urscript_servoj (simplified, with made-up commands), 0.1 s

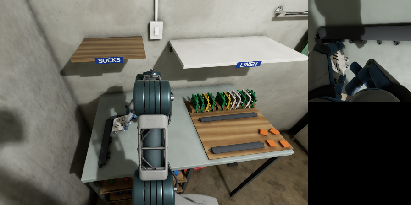R joints -53 60 27 95 -25 58 151, 564 171 872, -2 23 -97, -74 -66 -14, 35, tips 0 -70 158, -23 0 96, 0 -16 125, -75 0 160. Torso joints 517. Base. Camera 22 151 1495, 73 -11 -67, -15 -99 0
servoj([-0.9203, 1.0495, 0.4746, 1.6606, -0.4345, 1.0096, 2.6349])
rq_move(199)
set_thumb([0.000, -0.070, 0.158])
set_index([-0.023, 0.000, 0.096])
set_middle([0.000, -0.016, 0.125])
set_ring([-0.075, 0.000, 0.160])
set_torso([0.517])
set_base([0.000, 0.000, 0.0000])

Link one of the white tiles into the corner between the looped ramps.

servoj([-0.9083, 1.0217, 0.5247, 1.6376, -0.4550, 0.9684, 2.6582])
rq_move(222)
set_thumb([0.000, -0.059, 0.159])
set_index([-0.023, 0.000, 0.098])
set_middle([0.000, -0.020, 0.121])
set_ring([-0.057, 0.000, 0.161])
set_base([0.000, 0.000, -0.0002])
